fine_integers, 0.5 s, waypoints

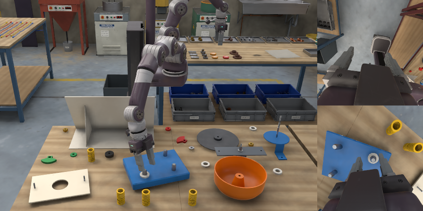R -93 -711 94, 22 -22 -95, -71 -71 0, 51. L 398 301 333, 0 0 -100, 0 -100 0, 94. Base. Camera -109 -1802 914, 5 89 -45, 100 -5 2
-9252,-71061,9364,27618,-11482,4412,5095,39807,30059,33335,-31399,1,2,9400,0,0,0

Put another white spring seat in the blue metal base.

6476,-59468,12620,28796,-12918,3249,5995,39873,30047,33317,-31411,2,4,9400,-17,18,3
